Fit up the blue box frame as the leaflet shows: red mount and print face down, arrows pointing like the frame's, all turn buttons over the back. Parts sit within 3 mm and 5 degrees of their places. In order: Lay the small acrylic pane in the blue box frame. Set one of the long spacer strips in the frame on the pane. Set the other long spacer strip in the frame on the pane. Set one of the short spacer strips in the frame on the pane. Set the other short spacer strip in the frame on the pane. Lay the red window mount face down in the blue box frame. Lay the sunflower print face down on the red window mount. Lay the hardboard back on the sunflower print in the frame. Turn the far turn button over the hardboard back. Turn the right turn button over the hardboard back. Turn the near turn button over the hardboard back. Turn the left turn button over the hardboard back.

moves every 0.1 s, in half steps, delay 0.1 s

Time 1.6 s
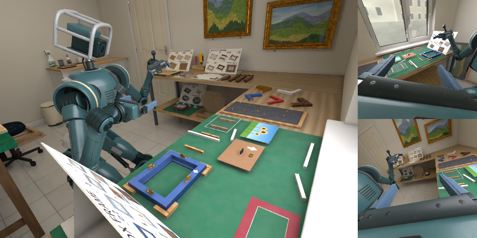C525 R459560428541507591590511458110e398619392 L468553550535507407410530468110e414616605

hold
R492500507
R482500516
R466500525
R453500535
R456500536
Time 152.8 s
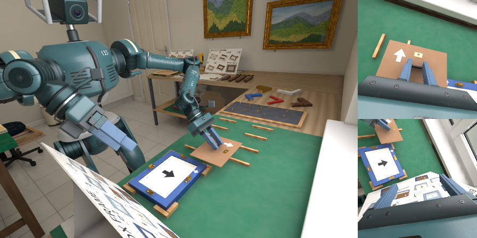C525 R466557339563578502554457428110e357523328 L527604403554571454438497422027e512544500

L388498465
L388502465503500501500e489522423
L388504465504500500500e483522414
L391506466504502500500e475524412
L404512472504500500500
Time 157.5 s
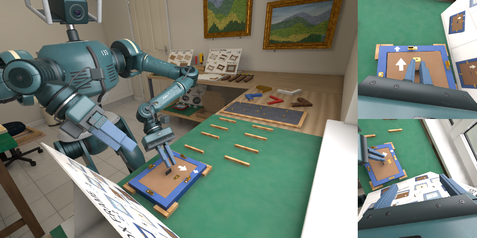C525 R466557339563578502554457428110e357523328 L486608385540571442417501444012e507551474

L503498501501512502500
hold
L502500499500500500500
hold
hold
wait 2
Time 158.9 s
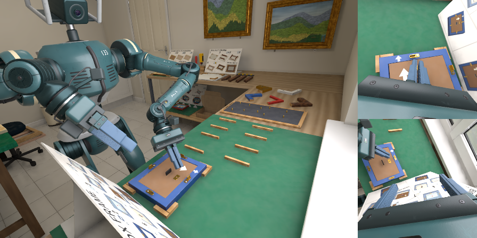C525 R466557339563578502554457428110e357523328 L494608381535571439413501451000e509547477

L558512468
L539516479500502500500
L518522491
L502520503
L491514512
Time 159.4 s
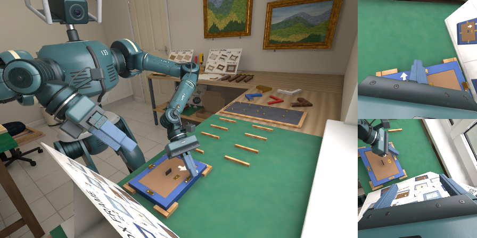C525 R466557339563578502554457428110e357523328 L505613375534571439413500451000e508547475

L485508518
L481502519
L477502516
L474502511
L474500504
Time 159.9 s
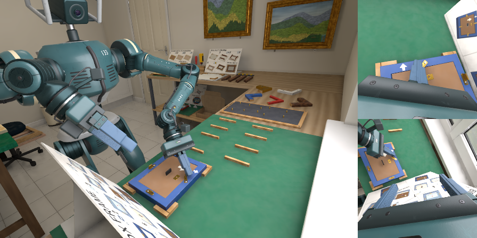C525 R466557339563578502554457428110e357523328 L501614379534571439413500451000e508549478

L477500500
L480500498
L486498499
L493490500
L496482498
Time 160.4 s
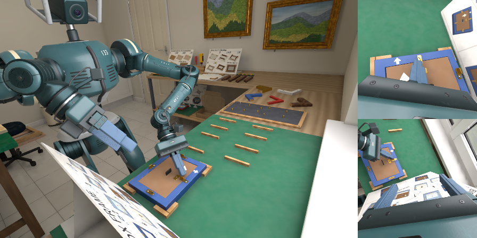C525 R466557339563578502554457428110e357523328 L495614379534571439413500451000e508551476

L489478490
L472482477
L454490462
L441496449
L434500444
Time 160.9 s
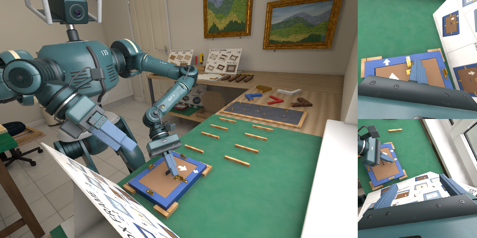C525 R466557339563578502554457428110e357523328 L487610373534571439413500451000e506550470

L436500448
L438500448
L442502451
L460510465
L479518485
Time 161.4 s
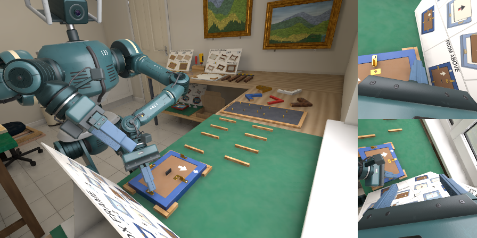C525 R466557339563578502554457428110e357523328 L470610359534572439413500451000e495553453

L497520499
L510514508
L516508516
L518504522
L515502526
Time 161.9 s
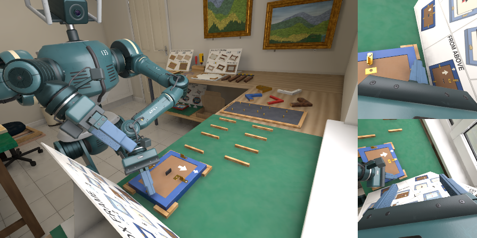C525 R466557339563578502554457428110e357523328 L471614360534571439413500451000e494556452

L510502529
L505502527
L501502525
L501502521
L497498514
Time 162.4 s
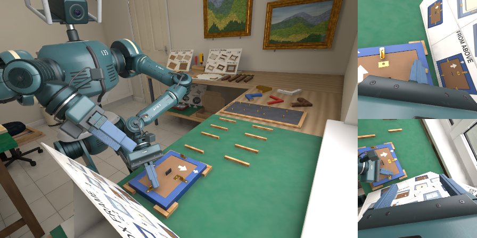C525 R466557339563578502554457428110e357523328 L473614366534571439413500451000e498555458

L500490507
L501480502
L502484499
hold
hold
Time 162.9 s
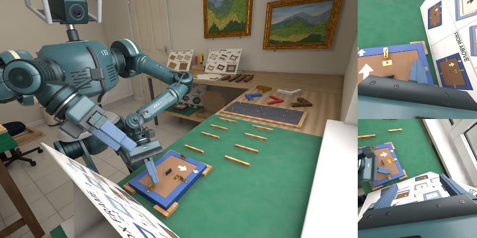C525 R466557339563578502554457428110e357523328 L473611368534571439413500451000e499554459

L491494520
L479488543e513492518
L471490564
L466496574
L460502580
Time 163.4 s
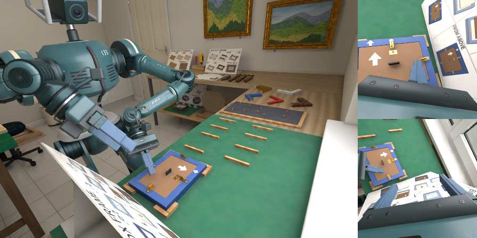C525 R466557339563578502554457428110e357523328 L468609379534571439413499451000e502553463

L462502577
L472510559
L485516537
L495520515
L504520495
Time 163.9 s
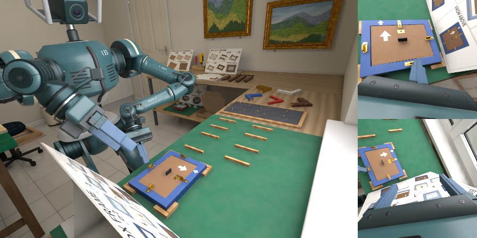C525 R466557339563578502554457428110e357523328 L461611395534571438413499451000e503557470

L513512483
L519504477
L525502480
L528502488
L529500494
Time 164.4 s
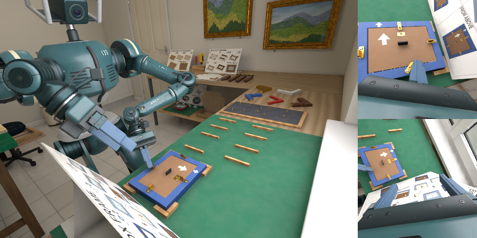C525 R466557339563578502554457428110e357523328 L465614390534571439413500451000e503557470

L527500498
L522500501
L516498504
L508490502
L503482501
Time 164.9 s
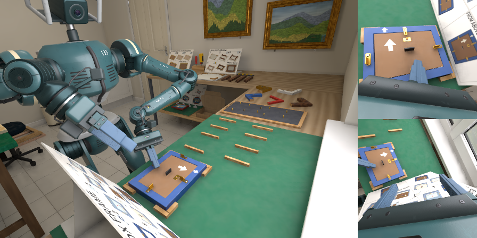C525 R466557339563578502554457428110e357523328 L471613390534571439413500451000e505555474

L511480510
L525484522
L545490536
L558498549
L565502554
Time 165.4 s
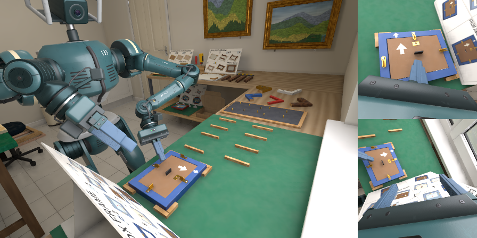C525 R466557339563578502554457428110e357523328 L479609396534571439413500451000e509550481

L564502552
L562502552
L557502548
L541508534
L523518519
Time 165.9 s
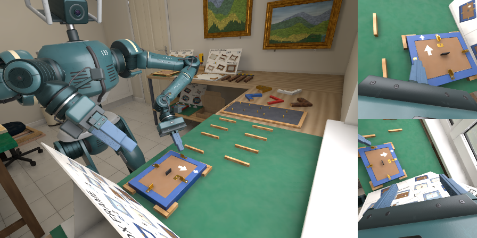C525 R466557339563578502554457428110e357523328 L495610410534571439413500451000e511544504

L505522504
L491518494
L483508487
L480502482
L482500478
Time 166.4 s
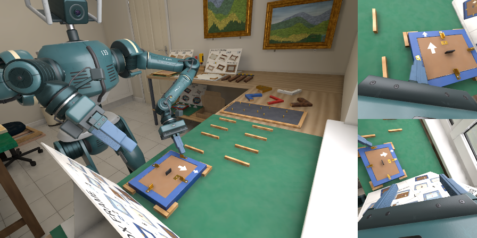C525 R466557339563578502554457428110e357523328 L495614410534571439413500451000e511546504

L487502475
L493502474
L496500474
L499500479
L501500486
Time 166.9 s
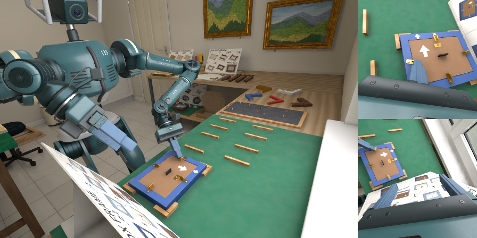C525 R466557339563578502554457428110e357523328 L492614403534571439413500451000e511548497

L500500493
L502500496
hold
hold
L500500500
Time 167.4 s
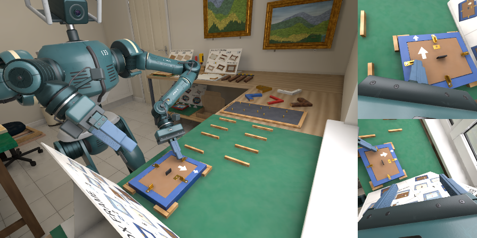C525 R466557339563578502554457428110e357523328 L492614402534571439413500451000e511548495

L500498500
L498488501
L499478503500500500510
L504468507e507472508
L509462511501500502523
L513462513
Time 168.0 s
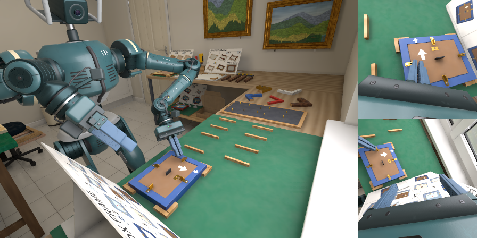C525 R466557339563578502554457428110e357523328 L493609403534571439413500451008e512544496

L514464515500500500520
L514462515500500500500
L516464516500500500520
L516464516
L516464516501500502520
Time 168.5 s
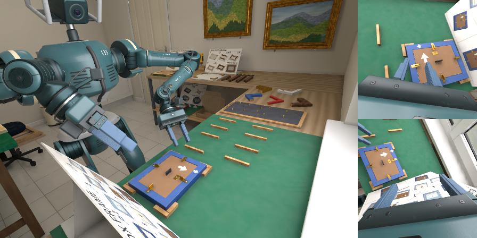C525 R466557339563578502554457428110e357523328 L497599407534572439413499451046e513536503

L516464516
L516464516502500499520
L516464516
L515464514500500500515
L513470513
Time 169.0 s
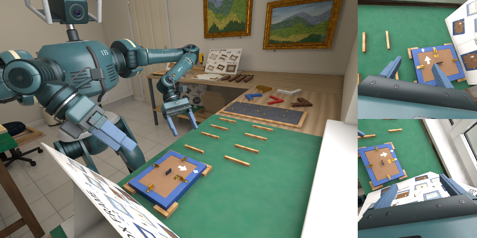C525 R466557339563578502554457428110e357523328 L501589411533572439413500451081e512529511

L508480509
L505490504
hold
hold
hold
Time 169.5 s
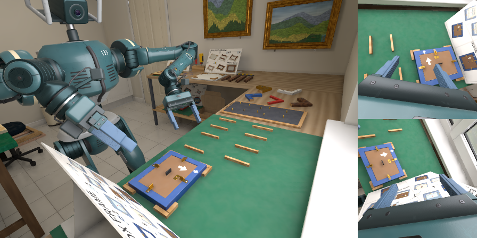C525 R466557339563578502554457428110e357523328 L503584413533572439413499452090e511527515

hold
hold
hold
hold
hold
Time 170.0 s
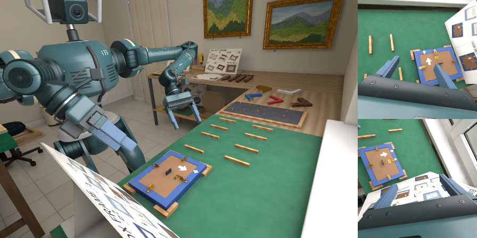C525 R466557339563578502554457428110e357523328 L503584413533572439413499451090e511527515

hold
hold
hold
hold
hold
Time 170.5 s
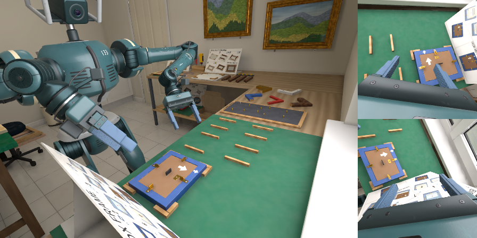C525 R466557339563578502554457428110e357523328 L503584413533572439413499451090e511527515

done
